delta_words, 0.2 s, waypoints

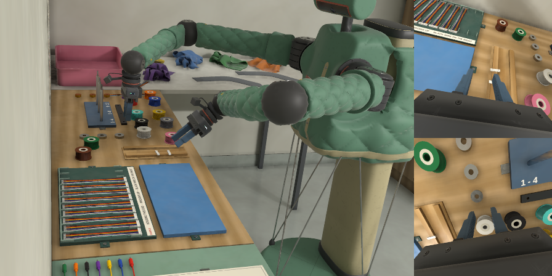R -246 683 1866, -7 100 -2, -29 0 96, 35. L -44 683 1662, -74 64 -20, -27 0 96, 44. Base. Camera 1545, 3 37 93, 100 -9 0

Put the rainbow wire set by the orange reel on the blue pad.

R left 3 away 69 tipaway 0 L left 3 down 8 away 25 tipaway 0 B500500500
